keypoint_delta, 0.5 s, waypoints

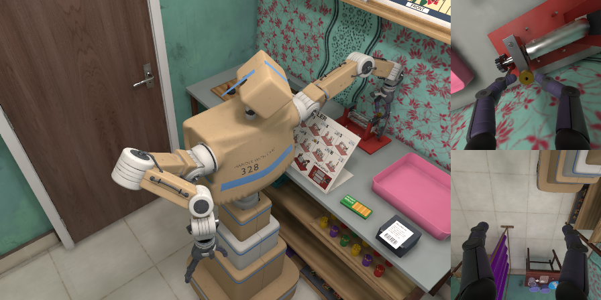R -77 1116 618, 0 100 0, 80 0 60, 126, tips 0 -74 146, 0 74 147. L 751 1180 1477, 0 100 -1, -24 0 97, 31, tips 0 24 146, 0 -24 147. Base. Camera 1345, -1 69 72, 100 2 0

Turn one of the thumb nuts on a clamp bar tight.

R500500500500500500500500500 L500501500508500491491500508t500496500i500505500 B500500500
